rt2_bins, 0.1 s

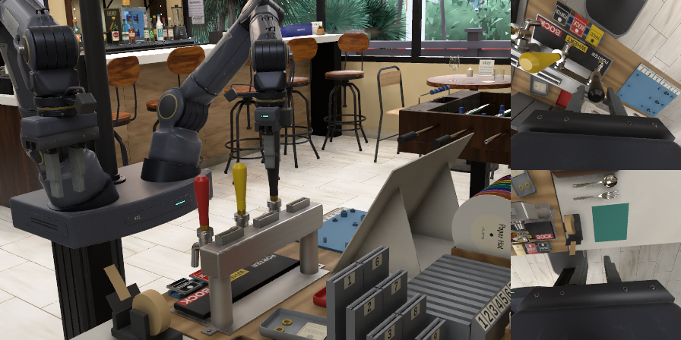R 431 -412 311, 0 0 -100, 0 -100 0, 30. L 477 68 259, 0 0 -100, -42 91 0, 41. Base. Camera 1292 -952 579, -63 74 -25, 77 64 -4

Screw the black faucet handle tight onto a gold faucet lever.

0 128 128 128 128 128 128 186 128 128 128 128 128 128 159 128 128 128
